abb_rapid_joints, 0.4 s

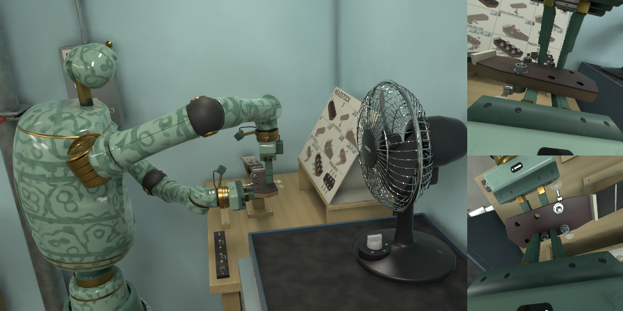R joints 123 28 -120 81 -93 92 -141, 563 -188 216, -1 -1 -100, 37 93 -1, 21. L joints 44 -15 -69 74 -38 -70 -82, 555 -185 171, 97 -22 1, -22 -97 0, 23. Torso joints 299. Base. Camera 123 -1350 735, 26 91 -33, 95 -30 -9
T_ROB_R: MoveAbsJ [122.8,28.0,-120.3,81.1,-92.8,91.8,-141.2], vmax, fine, tool0;
T_ROB_R: g_MoveTo 21.4;
T_ROB_L: MoveAbsJ [43.7,-15.5,-69.0,74.0,-38.0,-70.3,-82.0], vmax, fine, tool0;
T_ROB_L: g_MoveTo 23.4;
Set_torso [299.2];
Set_base [0.0,0.0,0.0];

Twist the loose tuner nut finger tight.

T_ROB_R: MoveAbsJ [122.8,28.2,-120.3,81.4,-93.0,91.6,-148.1], vmax, fine, tool0;
T_ROB_R: g_MoveTo 0.4;
T_ROB_L: MoveAbsJ [43.8,-15.5,-69.1,73.9,-38.3,-70.2,-81.8], vmax, fine, tool0;
T_ROB_L: g_MoveTo 0.0;
